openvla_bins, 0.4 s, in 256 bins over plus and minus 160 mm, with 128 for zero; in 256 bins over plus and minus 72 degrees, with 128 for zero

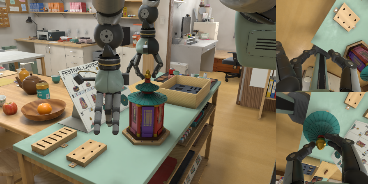R 37 -73 916, 0 94 33, -100 -2 5, 33, tips 0 -28 144, 23 16 146, 0 23 146, -23 83 142. L -80 73 655, -2 95 33, -1 -33 95, 33, tips 0 26 144, 23 -103 129, 0 -24 147, -23 -103 129. Base. Camera 1310, 1 -94 -33

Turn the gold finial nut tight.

128 126 129 128 98 118 72 128 132 128 128 130 129 128 127 129 128 135 123 128 128 128 128 128 128 67 128 128 128 128 128 128 128 128 128 128 128 128 128 128 128
